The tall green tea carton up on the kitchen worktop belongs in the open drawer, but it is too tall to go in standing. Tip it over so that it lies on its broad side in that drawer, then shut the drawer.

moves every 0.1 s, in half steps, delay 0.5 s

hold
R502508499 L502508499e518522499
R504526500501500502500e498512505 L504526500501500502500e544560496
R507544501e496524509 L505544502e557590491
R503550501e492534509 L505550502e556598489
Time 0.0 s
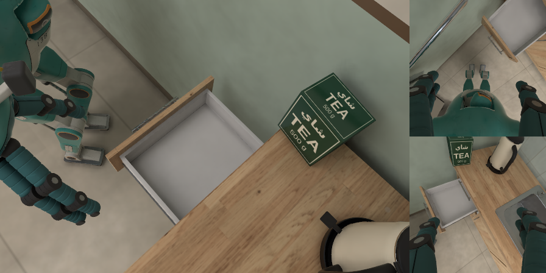C568 R468593279556583497527478406126t500425646i512574647m488574647e376590270 L456602401500600500497500400126t500575645i512426647m488426647e439564471

R497546499e488536507 L500546500e546590488
R517514506e514502497 L505500504499500498500
R524526502500500509500e530506492
hold
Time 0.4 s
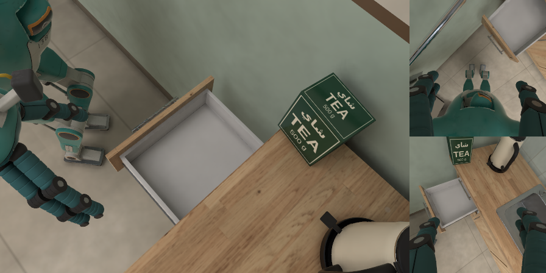C568 R469598279555583497528478406126t500425646i512574647m488574647e376592271 L457608401499600501497501400126t500575645i512426647m488426647e447576470

L503500501
hold
Rt500499499i500502499m500502499 L501500502
Rt500492496i500508496m500508496 L501500502
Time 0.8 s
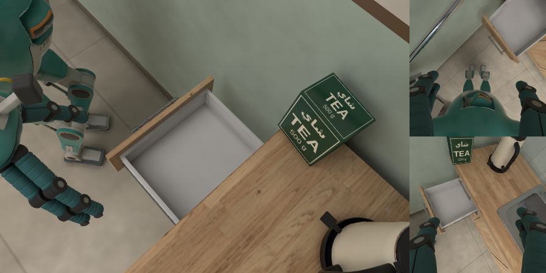C568 R469599279555583497528479406126t500425646i512574647m488574647e376593271 L456608401500600500498500400126t500575645i512426647m488426647e447576470

Rt500482489i500518490m500518490
Rt500477483i500524485m500524485
Rt500480484i500521486m500521486
Rt500489489i500513490m500513490
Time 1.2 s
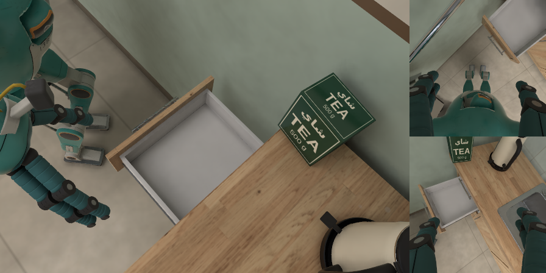C568 R469599279555583497528479406126t500425645i512574647m488574647e376593271 L457608401500600500498500400126t500575645i512426647m488426647e447576470

Rt500495495
hold
hold
R521510509501500497500t500505504i500494503m500494503 L487500489
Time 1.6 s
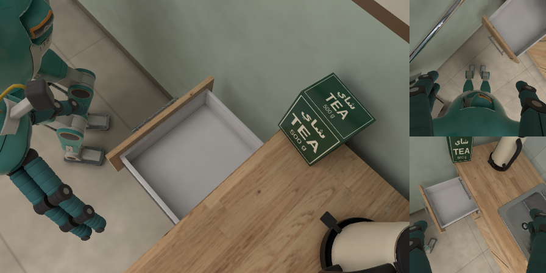C568 R469599279555583497528479406126t500403630i512597633m488597633e376593271 L457608401500600500497500400126t500575645i512426647m488426647e447576470

R542520518503498496500i500494504m500494504 L477500479
R547524517503498496500t500505504i500494503m500494503 L478500478
R539520512504500495500t500504504i500495503m500495503 L484500484
R535516513 L486500487
R536516514503498496500t500503503 L487500489
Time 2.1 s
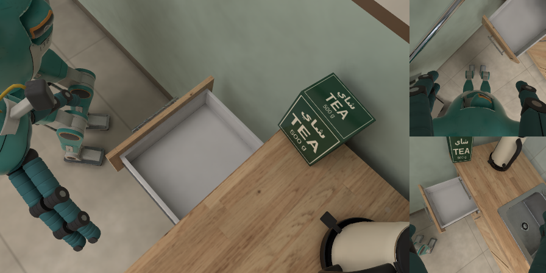C568 R469599279555583497528479406126t500398626i512602629m488602629e377593271 L456608400500600500498500400126t500575645i512426647m488426647e447576470

R535520510503498496500t500501500i500498501m500498501e555554483 L490500490
R548526512505498493500t500502501i500499500m500499500e576576480 L485500486
R576542524508498491500t500503502i500498501m500498501e585578489 L476500477
R596550536510494485500t500507505i500495503m500495503e578566500 L470500471
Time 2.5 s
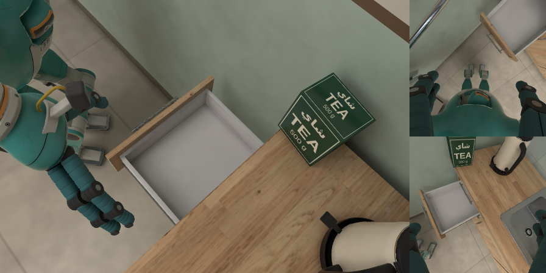C568 R479604282558582500528480406126t500404631i512593634m488593634e384597269 L452608396500600500498500400126t500575645i512426647m488426647e446574467

R603558536513492481500t500510506i500492504m500492504e564566503 L470500471
R602560530515492478500t500498499i500502499m500502499 L478500478
R601562528516492475500 L490500490
R598566527519490473500
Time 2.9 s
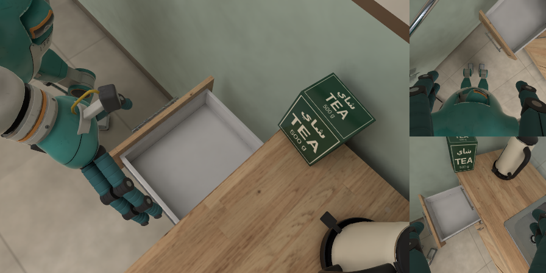C568 R488609286561579503528482406126t500407633i512591635m488591635e399611265 L449608393501600500498500400126t500575645i512426647m488426647e446573464

R599570525521488468500
R597572521523486464500
R595578518526484460500
R589578512528482457500
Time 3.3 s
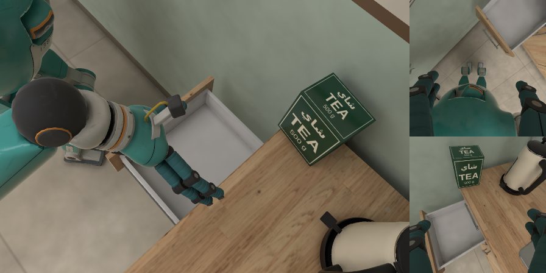C568 R511621294571569515531487406126t500411636i512588637m488588637e412625267 L443608388501600501498501400126t500575645i512426647m488426647e444572459

R579576506529482454500
R570570502528484457500
R555558499523488464500
R538542502517492472500
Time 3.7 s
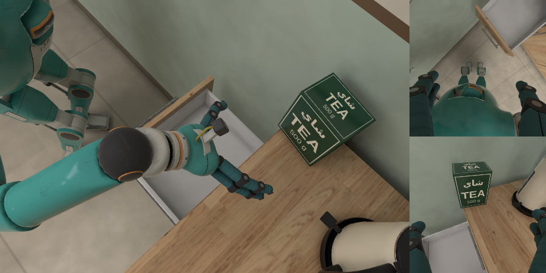C568 R532636300582547532539495408126t500407634i512591635m488591635e419645271 L443608388500600500498500400126t500575645i512426647m488426647e445572460

R519522501507496484500
hold
R500498500499500498500
hold
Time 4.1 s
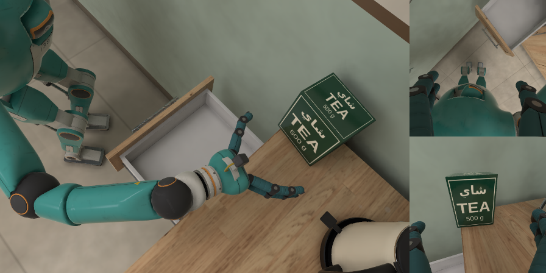C568 R549651303586512550551501414126t500407634i512592635m488592635e429667286 L443608388500600500498500400126t500575645i512426647m488426647e445572460

hold
R510498517
R521494534500498500500t500503503i500495504m500495504
R532492544t500504503
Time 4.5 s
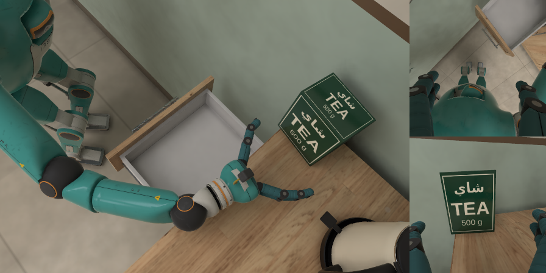C568 R553654303585500553553500415126t500407634i512592635m488592635e433670291 L443608388500600500498500400126t500575645i512426647m488426647e445572460

R539494545500498500500t500505504i500494504m500494504
R543496540t500506504i500495503m500495503
R544500533t500501501i500499501m500499501
R541502528t500505503i500495503m500495503
